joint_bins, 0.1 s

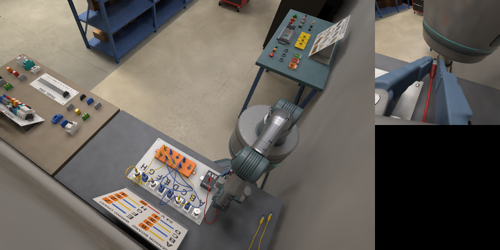R joints 54 71 106 -12 67 1, 135 -225 60, -67 59 -44, 67 74 -3, 12. Torso joints 400. Base. Camera 493 -655 1254, -52 18 -84, 25 97 5

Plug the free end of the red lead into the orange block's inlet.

127 117 138 123 119 128 0 128 128 128 128
